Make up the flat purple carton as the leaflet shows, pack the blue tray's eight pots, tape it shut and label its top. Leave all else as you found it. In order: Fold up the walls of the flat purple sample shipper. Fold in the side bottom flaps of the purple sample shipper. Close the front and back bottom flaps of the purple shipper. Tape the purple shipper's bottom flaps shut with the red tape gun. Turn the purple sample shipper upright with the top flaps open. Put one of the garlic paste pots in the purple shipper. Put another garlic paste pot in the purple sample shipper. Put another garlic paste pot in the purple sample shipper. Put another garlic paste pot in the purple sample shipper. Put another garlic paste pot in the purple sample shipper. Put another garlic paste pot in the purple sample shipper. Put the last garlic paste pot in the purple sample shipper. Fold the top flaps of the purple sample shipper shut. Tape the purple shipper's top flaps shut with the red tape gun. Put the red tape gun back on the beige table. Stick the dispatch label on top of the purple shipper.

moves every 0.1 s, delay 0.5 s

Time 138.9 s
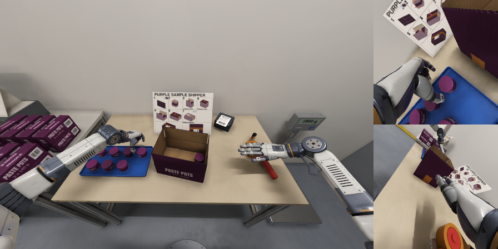C543 R589641332473596508408472528028t556604575i527643597m504650606r483644598l461620588e625606244 L431649364500600500466500406051t515499624i515408626m506456574r490460566l479460559e379594271 E500543

L500510500t500496500i500504500
hold
Lt500496500i500504500
Lt500497500i500504500
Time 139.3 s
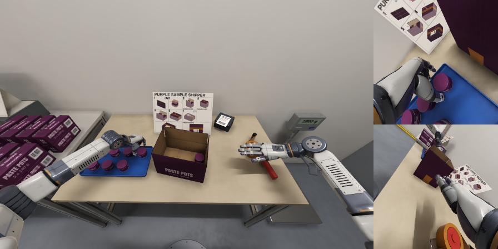C543 R589641332473596508408472528028t556604575i527643597m504650606r483644598l461620588e625606244 L432658363500600500466500406045t515494624i515412626m506456574r490460566l479461559e381597270 E500543

Lt500497500i500504500
Lt500497500i500504500
Lt500497500i500505500
Lt501500500i500501500
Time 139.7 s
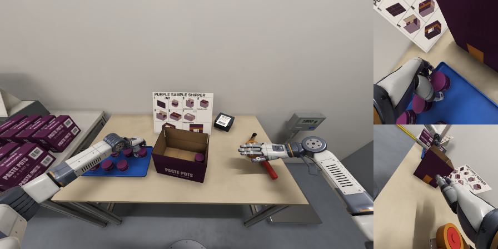C543 R589641332473596508408472528028t556604575i527643597m504650606r483644598l461620588e625606244 L432661363500600500466500406039t515490624i515416626m506456575r490460566l479461559e382599270 E500543

Lt501493499i501507499m500500498r500500499
Lt501486498i501513498m500500497r500500497l500500497
Lt501482498i502517497m500500497
L500497500i501516497m500500497r500500497e498495501
L500486500t500481497i501518497m500500497r500500497l501499498
L501473500m500500497l501499498
L503461500i502518497m500500497r500500497l500499498
